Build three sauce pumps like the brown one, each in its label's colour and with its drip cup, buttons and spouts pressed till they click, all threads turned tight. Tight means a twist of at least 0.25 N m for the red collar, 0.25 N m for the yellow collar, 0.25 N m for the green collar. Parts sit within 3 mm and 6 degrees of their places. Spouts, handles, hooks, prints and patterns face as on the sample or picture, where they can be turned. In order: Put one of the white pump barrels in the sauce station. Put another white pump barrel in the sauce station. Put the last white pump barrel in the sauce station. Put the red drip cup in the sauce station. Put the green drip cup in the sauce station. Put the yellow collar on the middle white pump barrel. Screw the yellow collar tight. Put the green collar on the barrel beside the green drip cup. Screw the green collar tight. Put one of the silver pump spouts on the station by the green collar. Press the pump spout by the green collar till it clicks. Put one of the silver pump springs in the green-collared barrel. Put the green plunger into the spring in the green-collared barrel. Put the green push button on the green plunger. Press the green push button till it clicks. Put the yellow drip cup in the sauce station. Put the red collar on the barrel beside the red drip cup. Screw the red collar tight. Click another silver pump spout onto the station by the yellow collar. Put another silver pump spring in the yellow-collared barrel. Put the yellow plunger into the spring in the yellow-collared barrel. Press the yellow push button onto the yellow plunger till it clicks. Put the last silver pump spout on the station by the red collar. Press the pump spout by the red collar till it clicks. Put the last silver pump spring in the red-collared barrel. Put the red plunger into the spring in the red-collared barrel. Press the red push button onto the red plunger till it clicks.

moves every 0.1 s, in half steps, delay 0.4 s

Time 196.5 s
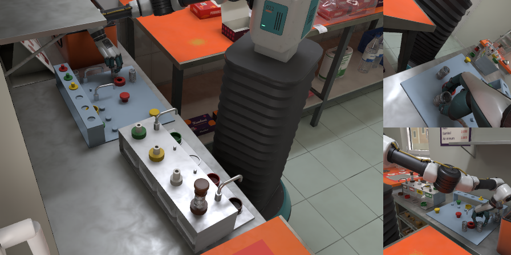C542 R430750617500600500577500436026t515525625i524566626m506566626r490541565l478539559e484676629

Rr500500497l500500498
Rr500500497l500501498
hold
R510492497r500501497l500501498
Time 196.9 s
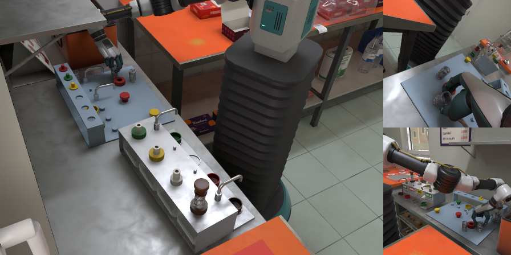C542 R430751617500600500577500436024t515526624i524565625m507565625r490540562l479539556e484676629

hold
hold
R508494498r499501499l500501499
hold
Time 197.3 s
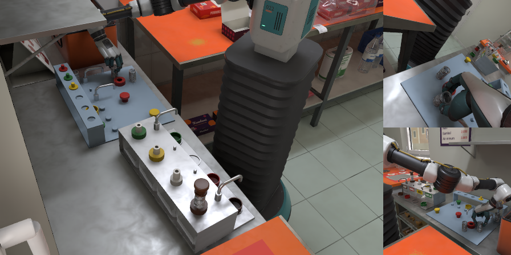C542 R430750617500600500576500436024t515526624i524565625m506565625r491540559l479540553e484676630

hold
R503478497
R503460489
R498442465500506500500
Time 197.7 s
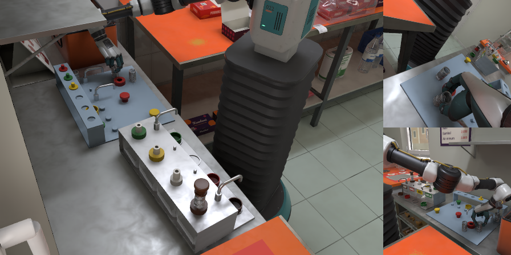C542 R431750617500600500576500436024t515526624i524565625m506565625r490542557l478541552e485676631

R494436437500514500500
R490434415500522500500
R491440405501526502500
R494448400501530502500
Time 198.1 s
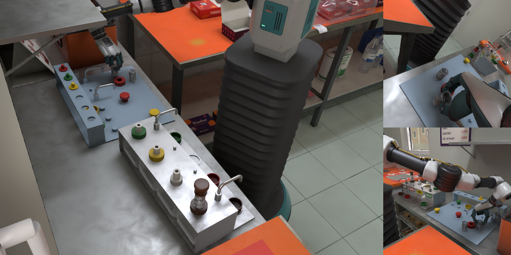C542 R431746616500600501576500435024t515526624i524565625m506565625r490542556l478542551e484671634

R496452397500532500500
R501456394498532501500
R507462392498532501500
R517468391501532502500
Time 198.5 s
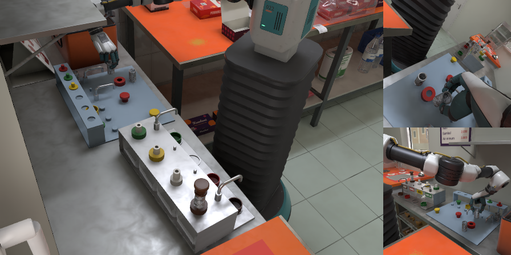C542 R428734598500600501565501424024t515526624i524565625m506565625r490542556l478542551e483665636

R525476391499532502500
R532480393498532501500
R538484393498532501500
R543484396500532500500
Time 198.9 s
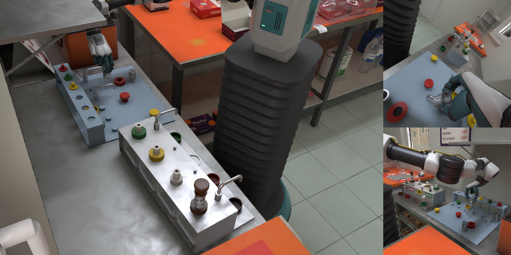C542 R429726577500600501547501412024t515526624i524565625m506565625r490542556l478542551e483667635

R549484396500532500500
R552480400500532500500
R555472401499534502500
R554464405501534502500
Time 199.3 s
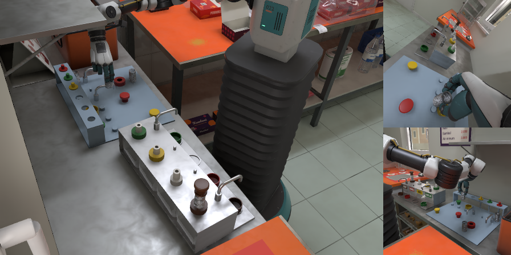C542 R435723555500600501526501403024t515526624i524565625m506565625r490542556l478542551e484675631

R555460407500532500500
R555458407500530500500
R553460408501526502500
R554464404501524502500
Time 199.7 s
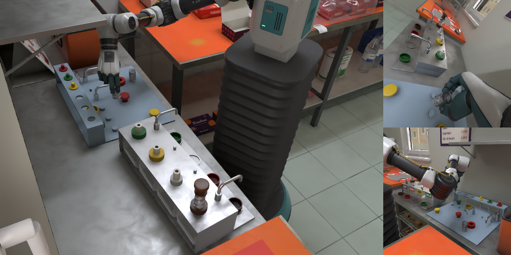C542 R446718535499600501503501400024t515526624i524565625m506565625r490542556l478542551e489692618

R553470402498522501500
R554478404498520501500
R549486409500518500500
R538500429500516500500
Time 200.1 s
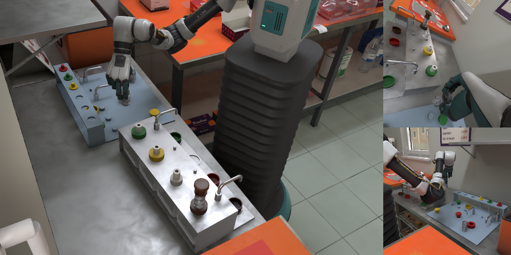C542 R457711516500600501483501401024t515526624i524565625m506565625r490542556l478542551e501707588

R525510455500512500500
R512510482
R505502495
hold
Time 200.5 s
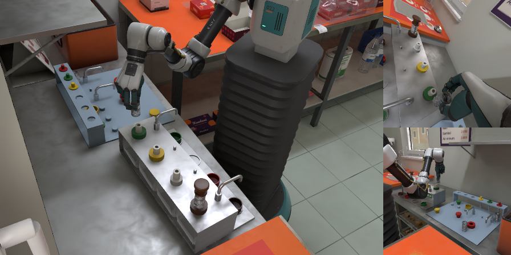C542 R467707497501600500469501405024t515526624i524565625m506565625r490542556l478542551e517708562

hold
Rt503514497i498491498r500501499l500500499
hold
hold
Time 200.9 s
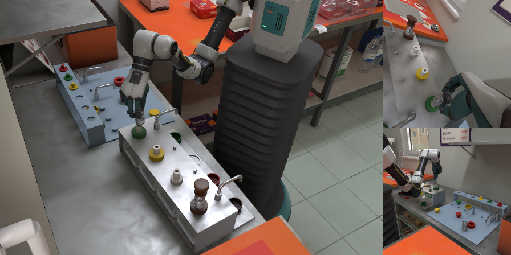C542 R469709493501600500466501406024t515526624i524565625m506565625r490542556l478542551e521709559

R501498502
hold
R501498502t500515496m500495498
hold
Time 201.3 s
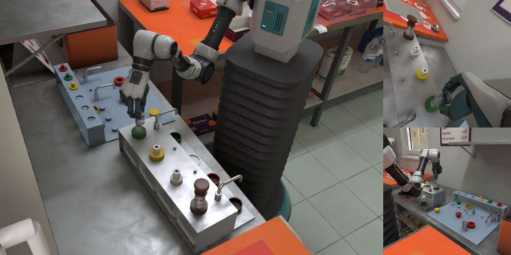C542 R469709493501600500466501406024t516526624i524565626m506564625r490543556l478542551e521709559

hold
hold
R500500500498500499500
R498504501
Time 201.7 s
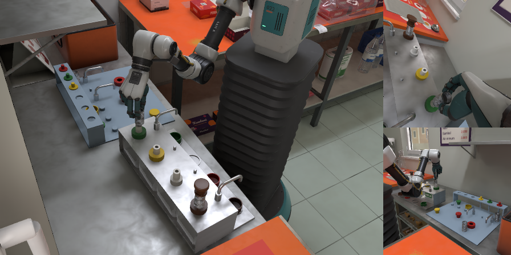C542 R469710493501600500466500406024t516526624i524565626m506565625r490543555l478542551e520709560

R496512501498502499500
R500514500
R502516501
R504512501
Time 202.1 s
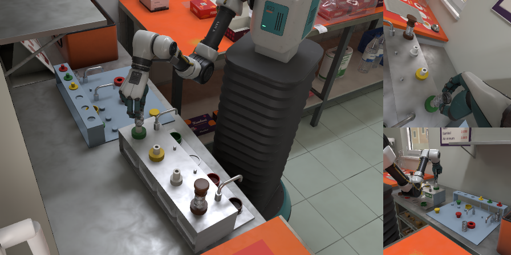C542 R468710493501600499466500406024t515526624i524565626m506565625r490543555l478542551e520709561

R502508501
hold
hold
hold
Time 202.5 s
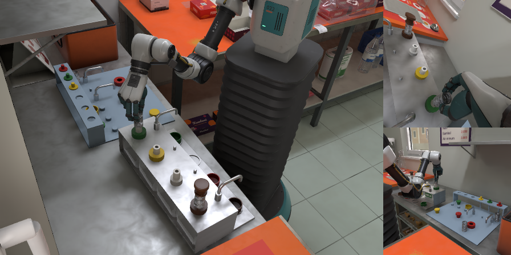C542 R468714493502600499465499406024t515526624i524565626m507565625r490543555l478542551e520710562

R504504499
R504514499
R504518501
R502514501t501511497i499494498m500495498
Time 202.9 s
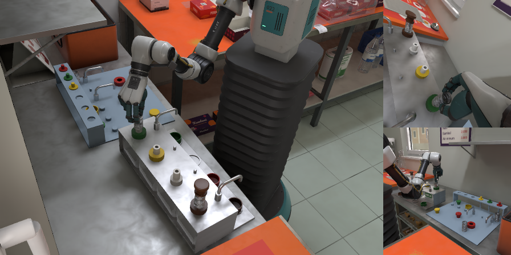C542 R468715493502600499465499406024t515526624i524565626m506565625r490543555l478542551e521711563

R502508501t500504499i500498499m500498499
Rt500499500i500501500m500501500
Rt500497500i500503500m500503500
R502498499t500495500i500505500m500505500
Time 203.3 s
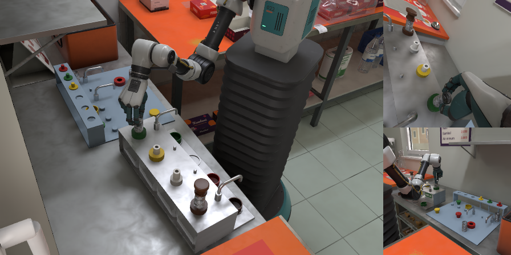C542 R468719493502600499465499406024t515525624i524565626m507565625r490543555l478542551e522712564

Rt500491500i500510500m500510500r500499504l501499504
Rt500496500i500508500m500508500l500499503
Ri500504500m500504500r500498506l501498505
R504490501r500499503l500499503
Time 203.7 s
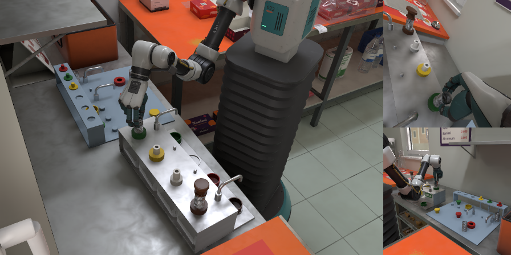C542 R468719493502600499465499406031t515522624i524568625m507568625r490543555l478542551e522712564

R504470501l500500503
R501452504t500506500i500494500m500495500r500500505l501500504
R491448513t500505500
R475460530500502500500t500505500i500494500m500495500r500500503
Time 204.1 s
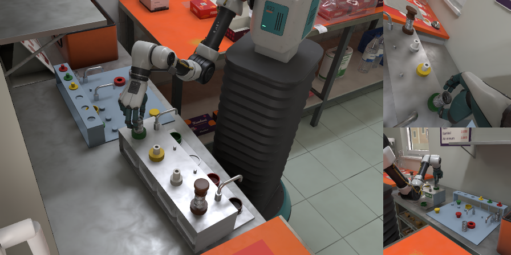C542 R468719493502600499465499406042t515518624i524576626m507575625r490541562l478539556e522712564

R453474555500504500500t500504500m500496500
R434484575500504500500i499497499m500498499l500500499
R425490586500506500500t499500500i500499500m500499500l500499500
R423496588500506500500t500502500i500498500m500498500
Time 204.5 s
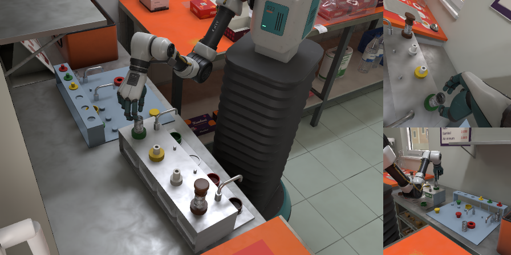C542 R465710496502600499465499406032t515523624i524570626m507570625r490540566l479539560e516709564

R423500587500508500500t500501500i500501500m500500501
R424504584500508500500
R426510584501508502500i500501500l500501500
R425518586501508502500
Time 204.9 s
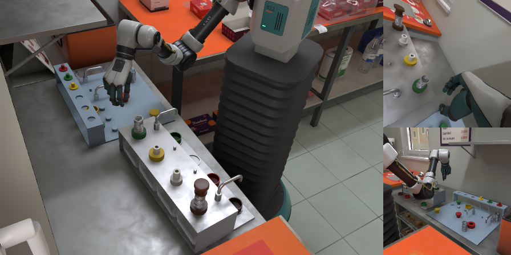C542 R450709512502600499461499408027t515525624i524567625m507568625r490540566l479539560e500705585

R427520587501510502500
R428518589501512502500
R428516591500514500500
R428518589500512500500
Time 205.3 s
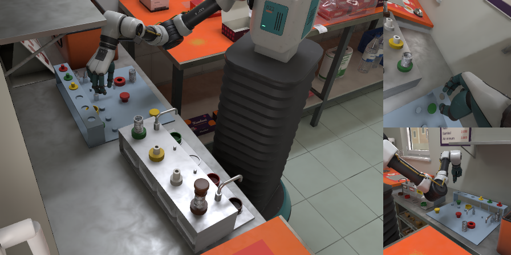C542 R432712531501600499455500410027t515526624i524568625m507568626r490540566l478539560e490695608

R429518587501512502500
R429520587501512502500
R427522587501512502500
R427524585501512502500
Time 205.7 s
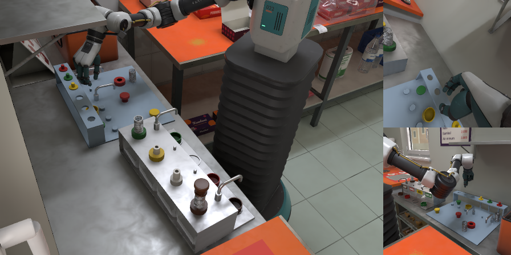C542 R418716547501600499449500414027t515526624i524568625m507568626r490540566l478539560e485683624

R427528585502512501500
R433532579502512501500
R452534557501510502500
R471530537501506502500
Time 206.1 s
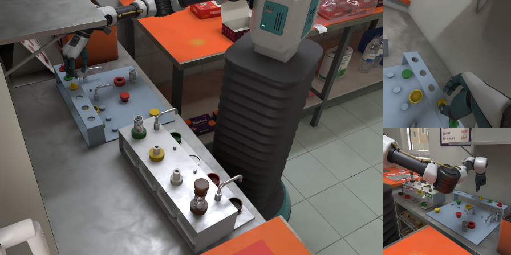C542 R402721565500600499442499419027t515526624i524568625m507568626r490540566l478539560e484677628

R490514515
R501502504
hold
hold
